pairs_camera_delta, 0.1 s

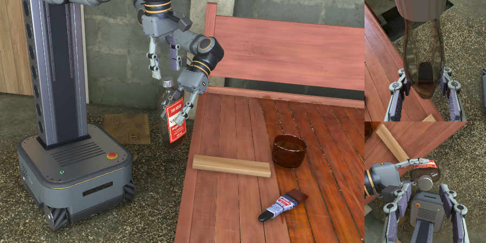R -43 -140 952, 9 85 52, -70 42 -57, 54. L -25 -16 1033, -48 85 -21, -75 -28 60, 41. Camera 686, 6 -89 -45

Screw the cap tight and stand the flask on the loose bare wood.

R: position x=+1 y=+17 z=+11 grip=-10 | L: position x=+0 y=-1 z=+0 rotation rx=-0.1 ry=+0.0 rz=+0.0 grip=-10
